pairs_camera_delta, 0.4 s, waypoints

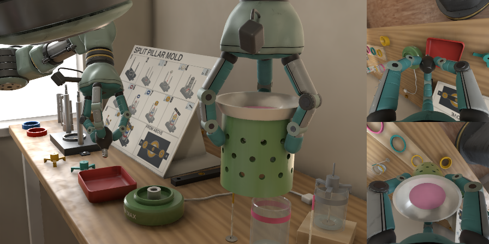R 87 12 498, -1 97 25, -69 -19 70, 80, tips 0 -47 146, 38 25 147, -44 26 147. L -163 24 866, 11 96 -27, -83 24 50, 28, tips 0 22 147, 20 -11 146, -18 -11 146. Base. Camera 368, 1 -97 -25

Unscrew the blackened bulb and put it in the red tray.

R: position x=+0 y=-1 z=+0 grip=-15 thumb thumb_x=-1 thumb_y=+16 thumb_z=-3 index index_x=-33 index_y=-11 index_z=-10 middle middle_x=+36 middle_y=-15 middle_z=-11 | L: position x=+0 y=+18 z=+6 rotation rx=-0.1 ry=-0.1 rz=+0.0 grip=-15 thumb thumb_x=+0 thumb_y=-12 thumb_z=-5 index index_x=-13 index_y=+10 index_z=-7 middle middle_x=+12 middle_y=+9 middle_z=-6
